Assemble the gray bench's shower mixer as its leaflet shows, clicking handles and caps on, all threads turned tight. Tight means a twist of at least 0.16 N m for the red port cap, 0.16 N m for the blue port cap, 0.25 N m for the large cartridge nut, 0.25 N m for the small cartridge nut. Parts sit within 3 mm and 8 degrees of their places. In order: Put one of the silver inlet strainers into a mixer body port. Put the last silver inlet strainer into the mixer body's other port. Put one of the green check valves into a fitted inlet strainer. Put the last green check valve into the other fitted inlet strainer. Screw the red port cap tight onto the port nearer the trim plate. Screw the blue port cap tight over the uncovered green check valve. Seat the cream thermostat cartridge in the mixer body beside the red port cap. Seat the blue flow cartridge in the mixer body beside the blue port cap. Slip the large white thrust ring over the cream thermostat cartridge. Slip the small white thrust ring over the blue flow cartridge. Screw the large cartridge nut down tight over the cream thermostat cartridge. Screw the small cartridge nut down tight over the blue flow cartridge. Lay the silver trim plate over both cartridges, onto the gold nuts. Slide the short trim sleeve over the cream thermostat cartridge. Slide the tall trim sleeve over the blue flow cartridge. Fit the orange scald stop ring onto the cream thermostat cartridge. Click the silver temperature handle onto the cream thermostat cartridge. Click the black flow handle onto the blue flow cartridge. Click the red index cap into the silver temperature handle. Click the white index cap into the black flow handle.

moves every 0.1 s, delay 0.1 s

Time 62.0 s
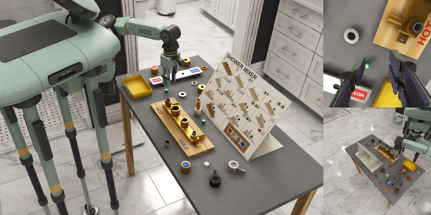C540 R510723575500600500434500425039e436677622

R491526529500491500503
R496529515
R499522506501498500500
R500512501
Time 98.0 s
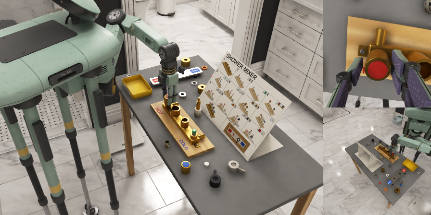C540 R508731550500600500557500418046e448668618

R500501500500500500460
R500500500500500500460
R500500500500500500460
hold
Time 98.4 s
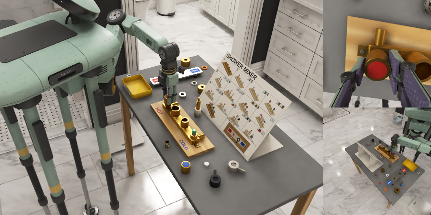C540 R508732550500600500557500418037e448668618

hold
hold
R500500500500515500500
R500500500500537500500
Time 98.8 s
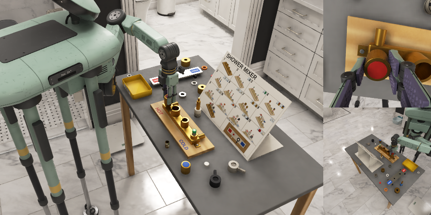C540 R508732550500600500556500417036e448668618

R500500500500552500500
R500500500500558500500
R499500501500558500500e510529505
R499500501500558500500
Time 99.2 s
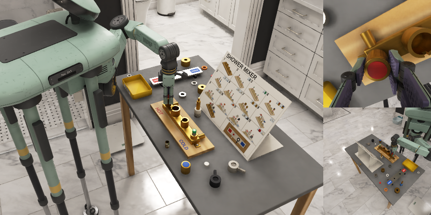C540 R508732550500600500488500401036e451677620

R499500501500559500500
R499500501500558500500e502506500
R500500501500559500500e500501500
R500500501500559500500e497495500
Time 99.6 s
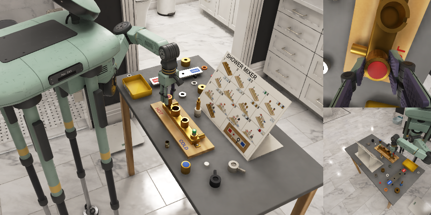C540 R508732550500600500419500442036e454685621

R500500501500558499500e499501500
R500500501500557499500e497497500
R500500501500559499500
R500500501500559499500e498499500
